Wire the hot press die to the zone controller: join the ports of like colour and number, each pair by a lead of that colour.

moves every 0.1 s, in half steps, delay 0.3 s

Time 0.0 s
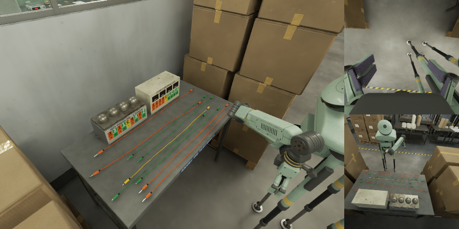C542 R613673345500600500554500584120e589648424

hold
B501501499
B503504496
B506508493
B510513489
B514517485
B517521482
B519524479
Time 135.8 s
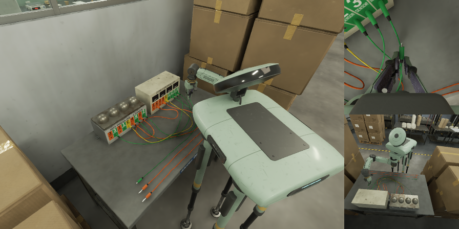C542 R538714547497600509592500539011e617670496

R423516485500462500500e450510529
R426524495500462500500e446516530
R444530508500472500500e457518523
R463528515501482502500
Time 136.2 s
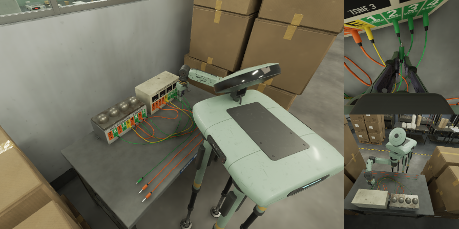C542 R521715542494600508578500563011e607670502

R483516511501490502500
R495506506
hold
hold
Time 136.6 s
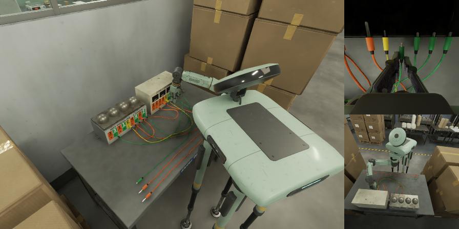C542 R510720544493600506565500576011e598674507

R496498501
R491498505
R484500511504500505500
R484502515509500510500
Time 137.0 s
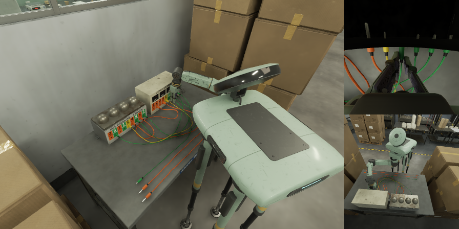C542 R510721544492600506564500577011e597675507

R487500514509500510500
R487498512
R487498512
R485498513
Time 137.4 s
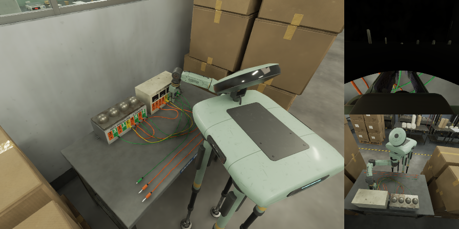C542 R507721546489599509564500577011e597676508

hold
hold
R497498503
R504498499
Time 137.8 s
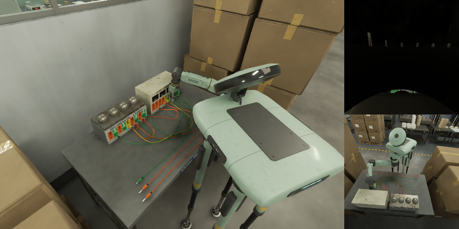C542 R506721547489599509564500577011e596676508

R503498497504500505500
hold
hold
R500500500
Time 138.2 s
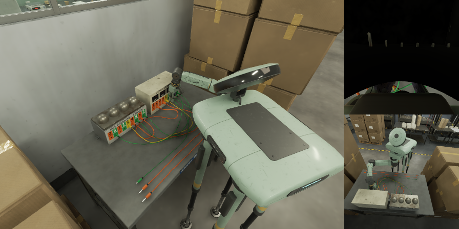C542 R506721547487599511564500577011e597676508

hold
hold
hold
R502500499500500500511
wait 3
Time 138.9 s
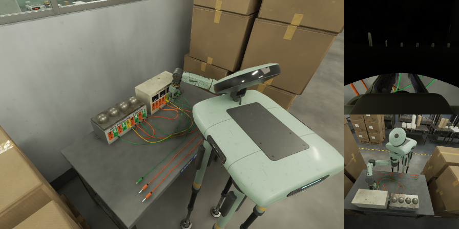C542 R506721547486598511564500577011e598677508

R500498500
R503482497
R507462490
R509452460499494498500
